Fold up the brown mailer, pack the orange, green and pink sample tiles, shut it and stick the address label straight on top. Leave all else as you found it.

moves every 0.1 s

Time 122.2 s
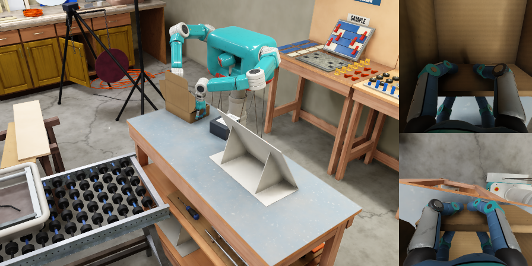C532 R453754748484598515599516500014t500486619i513500621m500514617r487500619e464658797 L492753706483597517504483598026t500524622i524500622m500486622r486500622e569685682

L499499502502500502500t500490496i484500493m500517490r518500490
L497500502495500495500t500489495i483500492m500519488r519500488
L496500503489500489500t500487494i480500490m500519487r519500487
L496501504486500487500i482500491m500518488r518500488
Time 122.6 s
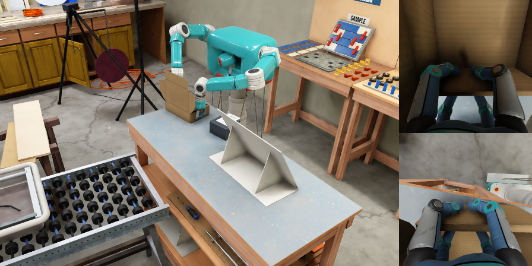C532 R453754748484598515599516500014t500486619i513500621m500514617r487500619e464658797 L492753706490599511502489599018t500520620i520500620m500489620r489500620e565683684

L497501504486500488500t500491495i484500492
L497502504487500488500t500493497i486500494
L497501503489500489500i489500495
L498501502494500494500t500496498
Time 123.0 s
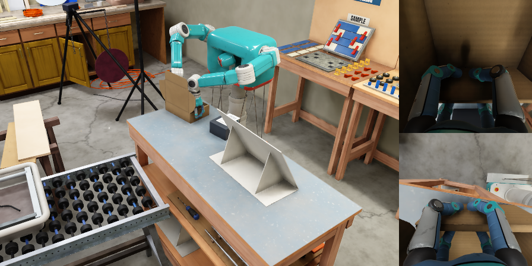C532 R453754748484598515599516500014t500486619i513500621m500514617r487500619e464658797 L491753707507600493502507600013t500516619i517500619m500491619r491500619e554680690

hold
Li488499495
Li488499495r517499489
R502506502 Li488499495m499517489r517499489
R502503502 L498500501i488499495m499517489r517499489
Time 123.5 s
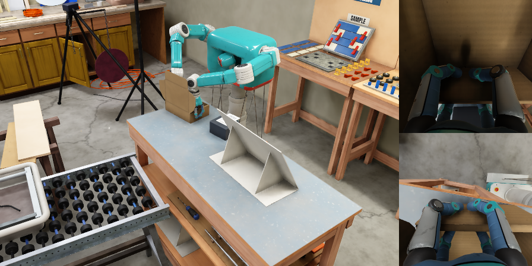C532 R453754748484598515599516500014t500486619i513500621m500514617r487500619e464658797 L491753707508599492503508600013t500516619i517500619m500491619r491500619e553680691

R500501499 L496500499i488499495m499517489r517499489
R497501495 L493500494i488499495m499517489r517499489
R493501490 L490500490499500499500i488499495m499517489r517499489
R491501487i473500480m500483490r523500484 L487500487i488498495m499517489r517499489
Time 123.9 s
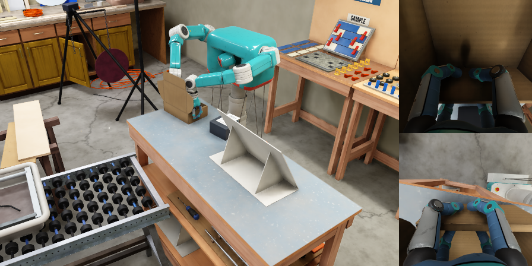C532 R450754745485598516599516500014t500486619i513500621m500514617r487500619e464660797 L488753703508599491503508600012t500517619i517500619m500491619r491500619e552681692

R490501487501500500500 L486500487i488498495m499517489r517498489
R493501490 L489500490500500500500i488498494m499517488r517498488
R497501493 L493500494t500496499i488498495m499517488r517498488
L497500498i488498495m499517488r517498488
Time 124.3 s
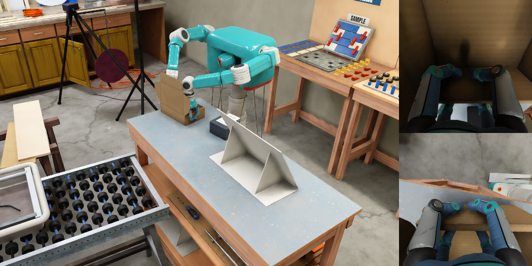C532 R446754742485597516599516499014t500486619i513500621m500514617r487500619e465665795 L484753699508599492504508600012t500517619i517500619m500491619r491500619e549682694

L499500500i488498495m499517488r517498488
Li488498495m498517488r517498488
Li488497495m498517488r517498488
R502501500500500499500t500508496i484500490m500490495r514500492 Lt500498499i493499497m499510494r510499494
R502500500498500497500t500501500i498500500m500499500r501500500 L499500501500500501500t500499500i499500500m500501500r501500500
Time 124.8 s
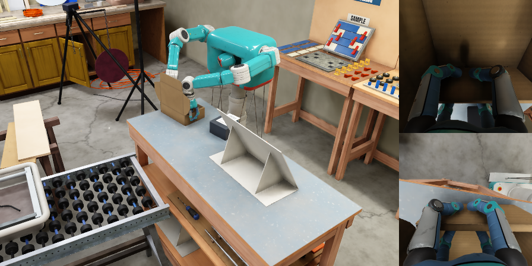C532 R446754742485598516599515499014t500486619i513500621m500514617r487500619e465665795 L484753699508599492504508600013t500517619i517500619m500491620r491500620e549682694

R502499500496501496500t500499500i501500500m500501500r499500500 L499499501501500502500t500501500i501500500m500499500r499500500
R502498500495501496500t500497500i502500500m500503500r497500500 L500499501502500502500t500503500i503500500m500498500r498500500
R502497500495500495500t500496500i503500500m500504500r496500500 L500498502503500502500t500504500i504500500m500497499r497500499
R502496500494500494500t500491501i511500500m500510502r490500501 L500497502503500502500t500509502i509500502m500488501r488500501
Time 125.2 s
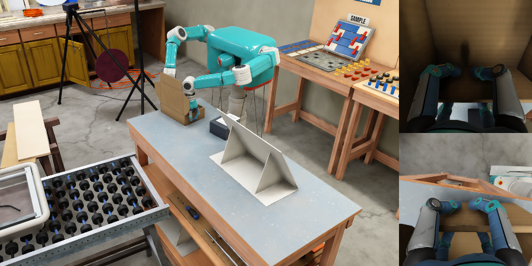C532 R447754741492599509600508497021t500482620i517500622m500516618r484500619e461664798 L484753699504600496504504600020t500520620i520500619m500487620r487500620e551682692

R501493502493500494500t500483502i520500500m500516504r483500502 L500493503503500503500t500520503i520500503m500472502r472500502
R502489503493500494500t500480502i522500500m500514504r484500503 L501489504503500503500t500527503i528500504m500459501r459500501
R503482503495500495500t500489502i513500501m500511503 L503483504503500503500t500531502i532500503m500463501r463500501
R504475504t500497501i504500501m500506502r494500502 L504475504t500530501i532500502m500469501r468500501
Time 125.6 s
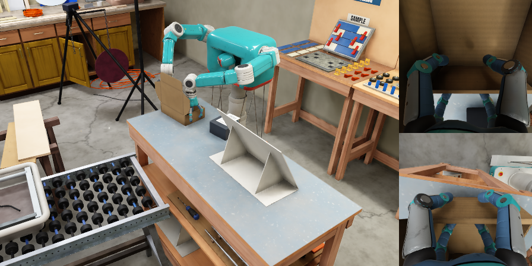C532 R447749742500600500600500496054t500464622i536500622m500531622r468500622e456659804 L484748701500600500504500600088t500550624i549500624m500450623r450500623e554680690

R505466507499494500500r497500501 L512467501t500519500i522500500m500481501
R505457513499481501500m500502501 L526460496i511500499
R502456516499467502500 L540464487500499499500m500496500
R498464515499456503500r499500500 L550477476500498500500
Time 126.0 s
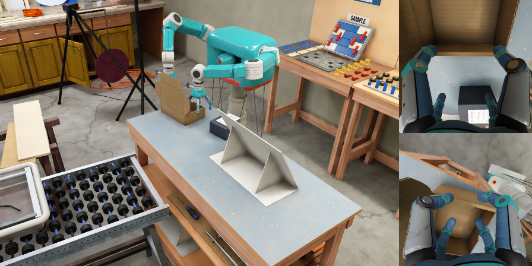C532 R448732747498600498595502531055t500466623i535500623m500534623r466500623e454647812 L497733697500600500503500600116t500564623i565500624m500435623r435500624e565671685

R495473514500451503500m500501500e491487522 L555490466500495500500e556488480
R493476514500449503500e490490523 L556494461500491499500e558490485
R493476513499449503500e488493524 L554494460500486499500e555492491
R492477512499449503500e488497523 L553494458500481500500
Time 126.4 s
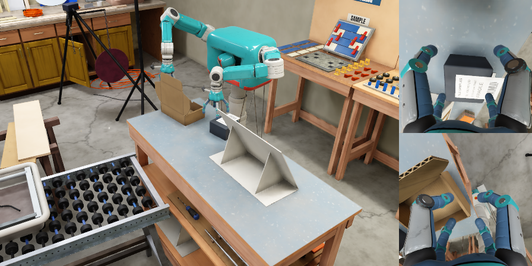C532 R445722753496600495548506588055t500466623i535500623m500534623r466500623e450643822 L521731680500600499487500599116t500565623i565500623m500435623r435500624e589667678

R491479511499448503500e488500522 L553495456500477500500
R490480508499448502500e489503519 L552496456501475499500
R489480505499448502500 L551495456500475499500
R487481501499449502500 L551494456500476500500
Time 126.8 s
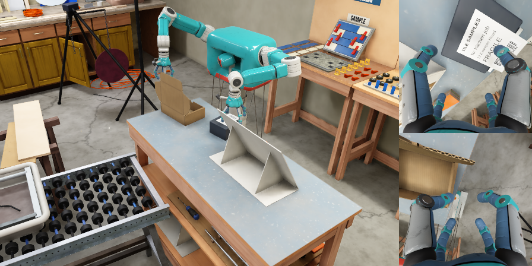C532 R440713755498600491473508596055t500466623i535500623m500534623r466500623e445644830 L543729661500600500452500588116t500565623i565500623m500435623r435500624e610665678

R486482496499449502500 L551494456500476500500
R483484491499448501500 L551495455500476500500
R481486486499448501500 L551495456499476499500
R479488480500448500500 L551496455499476499500
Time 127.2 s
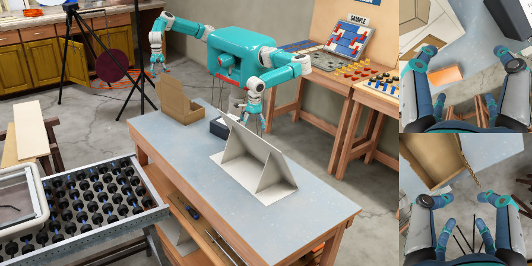C532 R433707751504599490414508550055t500466623i535500623m500534623r466500623e442650828 L565727642500600500424500565116t500565623i565500623m500435623r435500624e624665682

R480490479500453500500 L548505459500477500500e511499504
R484492483499463500500 L542521464500480500500
R490494489499476501500 L529531475499486500500
R496497496500489501500 L514534490
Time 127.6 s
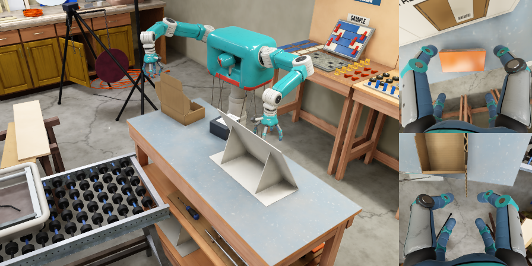C532 R427705744508599493400508505055t500466623i535500623m500534623r466500623e446656816 L581737628500600500410500543116t500565623i565500623m500435623r435500624e626667682

L504527498
R500499501500499500500 L500513501
L500502501500500500500
hold
hold
